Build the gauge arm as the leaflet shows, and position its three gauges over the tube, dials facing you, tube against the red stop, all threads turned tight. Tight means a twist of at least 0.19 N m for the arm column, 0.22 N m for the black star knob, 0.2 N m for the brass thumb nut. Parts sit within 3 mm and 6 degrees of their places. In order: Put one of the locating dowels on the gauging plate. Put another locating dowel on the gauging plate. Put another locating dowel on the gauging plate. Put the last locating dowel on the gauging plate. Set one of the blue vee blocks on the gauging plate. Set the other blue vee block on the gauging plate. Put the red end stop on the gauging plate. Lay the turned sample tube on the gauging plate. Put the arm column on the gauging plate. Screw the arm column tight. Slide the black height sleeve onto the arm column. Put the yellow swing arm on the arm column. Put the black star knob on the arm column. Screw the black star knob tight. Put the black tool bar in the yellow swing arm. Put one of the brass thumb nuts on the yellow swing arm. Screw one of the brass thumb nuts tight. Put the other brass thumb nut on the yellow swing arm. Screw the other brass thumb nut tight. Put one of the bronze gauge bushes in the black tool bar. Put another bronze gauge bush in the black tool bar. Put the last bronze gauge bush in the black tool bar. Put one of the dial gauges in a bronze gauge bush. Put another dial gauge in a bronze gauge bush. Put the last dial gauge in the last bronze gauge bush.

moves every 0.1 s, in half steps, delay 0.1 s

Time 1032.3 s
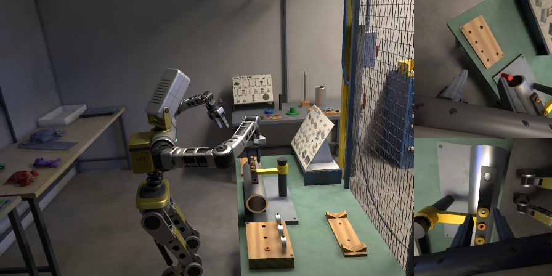C520 R542681635500600501404500471037e505642574 L510670748541591503562475425056e433644786

R501518396
R501520396499502502500
R499524398499502502500
R498528399500502500500
R500532401498504499500
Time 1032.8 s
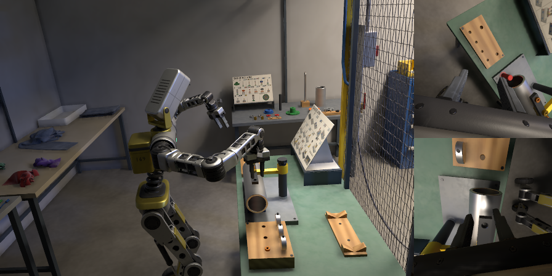C520 R542687604499600501404500473037e494645555 L510670748541591503562475425056e433644786

R498536402
R499542405500502500500
R500548406500504500500
R499552408
R499552411
